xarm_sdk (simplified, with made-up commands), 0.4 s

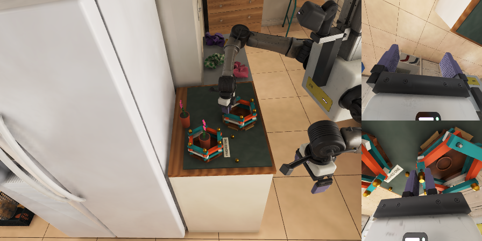R 528 -90 132, 0 0 -100, -66 -75 0, 17. L 429 475 347, 0 0 -100, 0 -100 0, 94. Base. Camera 778 807 1036, 1 -70 -71, -98 15 -15
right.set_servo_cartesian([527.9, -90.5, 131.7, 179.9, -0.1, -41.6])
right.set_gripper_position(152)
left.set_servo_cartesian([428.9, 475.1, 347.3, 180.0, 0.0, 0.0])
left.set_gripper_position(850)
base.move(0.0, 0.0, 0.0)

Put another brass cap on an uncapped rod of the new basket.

right.set_servo_cartesian([527.8, -90.4, 115.9, 179.9, -0.1, -41.6])
right.set_gripper_position(0)
